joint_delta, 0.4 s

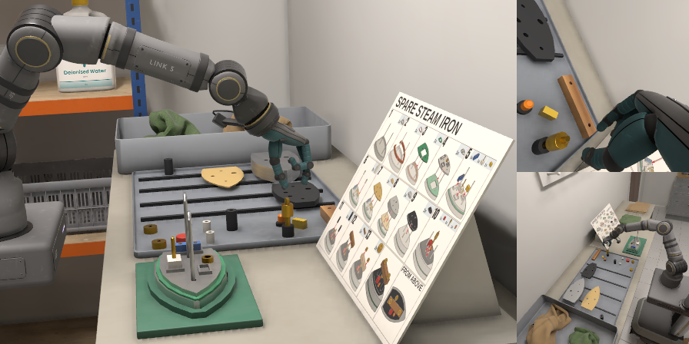R joints 48 37 43 85 -14 29 -32, 607 -113 109, 9 -14 -99, 94 34 4, 15, tips 13 20 104, 12 59 105, 5 36 63. Torso joints 464. Base. Camera 355 -1471 467, 13 96 -24, 99 -15 -4

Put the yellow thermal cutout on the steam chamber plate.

R474623571380481601320500t499500500i500500500m500500500 B500500500
